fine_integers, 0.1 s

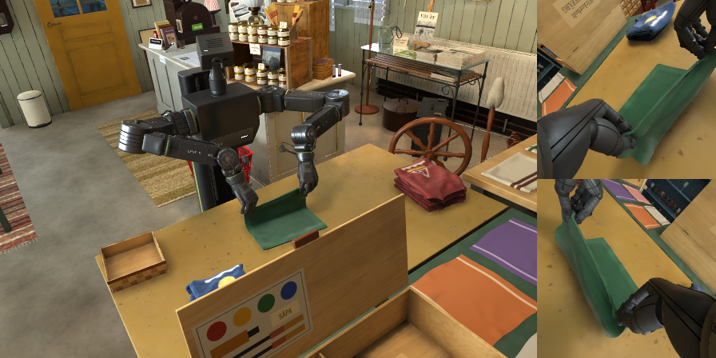R 477 -126 88, -23 0 -97, 94 25 -23, 0, tips 13 36 104, 19 44 106, 4 43 106, -11 39 102, -23 39 92. L 508 74 97, -23 0 -97, -91 35 22, 0, tips 11 -34 104, 18 -43 106, 3 -42 107, -10 -38 102, -23 -39 92. Base. Camera 1516 -608 888, -75 41 -52, 52 85 -8
47718,-12637,8785,-18097,-23229,2101,0,1313,3598,10428,1885,4389,10606,361,4326,10602,-1075,3862,10245,-2326,3949,9203,50768,7421,9675,16785,-24158,-1985,0,1125,-3403,10441,1844,-4299,10563,258,-4204,10674,-1049,-3825,10246,-2278,-3938,9155,0,0,0

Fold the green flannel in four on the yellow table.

49573,-12750,8687,-17894,-22941,2550,0,1968,7408,7748,1454,1815,9203,420,3046,9829,-1073,3930,10240,-2276,4031,9123,52242,7554,9480,16594,-23872,-2329,0,1906,-7361,7768,1519,-2039,9301,479,-2727,9782,-1047,-3874,10240,-2268,-3936,9155,-5,18,1
